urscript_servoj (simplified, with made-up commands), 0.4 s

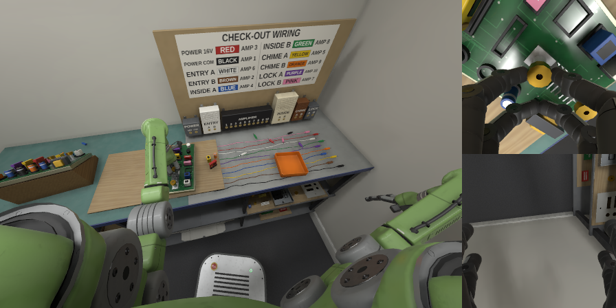R joints 56 -15 90 41 66 -154 -2, 319 -543 126, 0 0 -100, 98 20 0, 126, tips 18 -74 147, 18 74 147, -18 74 147, -18 -74 147. L joints 16 -14 81 43 56 -148 96, 475 328 77, -7 5 -100, -59 -80 0, 19, tips 19 17 147, 18 -17 147, -18 -6 142, -18 6 143. Torso joints 728. Base. Camera 107 5 708, 62 5 -79, 9 -100 0
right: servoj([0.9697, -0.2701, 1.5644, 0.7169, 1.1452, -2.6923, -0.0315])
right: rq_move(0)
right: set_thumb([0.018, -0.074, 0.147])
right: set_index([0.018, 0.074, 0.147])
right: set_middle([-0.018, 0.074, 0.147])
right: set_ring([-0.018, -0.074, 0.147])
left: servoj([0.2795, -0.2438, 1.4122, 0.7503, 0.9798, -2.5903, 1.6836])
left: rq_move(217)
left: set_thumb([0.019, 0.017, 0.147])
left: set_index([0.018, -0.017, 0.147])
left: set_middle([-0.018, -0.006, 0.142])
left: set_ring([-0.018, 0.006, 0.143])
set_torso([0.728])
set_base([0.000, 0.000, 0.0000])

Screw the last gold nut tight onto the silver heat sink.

right: servoj([0.9693, -0.2690, 1.5715, 0.7101, 1.1491, -2.6971, -0.0273])
left: servoj([0.2771, -0.1958, 1.2394, 0.9575, 0.9711, -2.6010, 0.7513])
left: rq_move(247)
left: set_thumb([0.018, 0.002, 0.141])
left: set_index([0.018, 0.003, 0.139])
left: set_middle([-0.018, 0.001, 0.139])
left: set_ring([-0.018, 0.000, 0.140])
set_torso([0.726])
set_base([0.000, 0.000, 0.0001])
